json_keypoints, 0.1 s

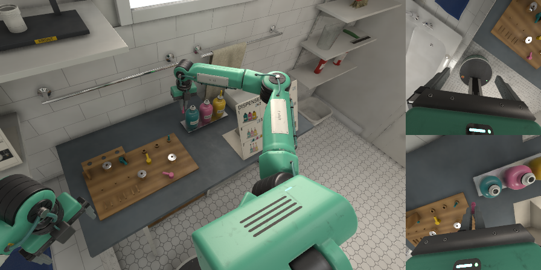R 601 -547 197, 0 0 -100, -54 -84 -1, 7. L 453 121 371, 0 0 -100, 0 -100 0, 110. Base. Camera 149 98 957, 29 -56 -78, -84 -54 8
{"right": {"points": [600.8, -547.3, 316.9, 608.7, -535.3, 196.9, 593.8, -558.3, 196.8]}, "left": {"points": [453.7, 120.9, 491.5, 453.4, 56.1, 371.4, 453.5, 186.1, 371.6]}, "base": [0.0, 0.0, 0.000]}

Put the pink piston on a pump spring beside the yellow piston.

{"right": {"points": [585.8, -596.0, 335.4, 591.6, -587.9, 215.4, 579.9, -604.6, 215.4]}, "left": {"points": [453.8, 121.0, 491.4, 453.6, 56.2, 371.2, 453.6, 186.2, 371.5]}, "base": [-0.1, -0.1, 0.000]}
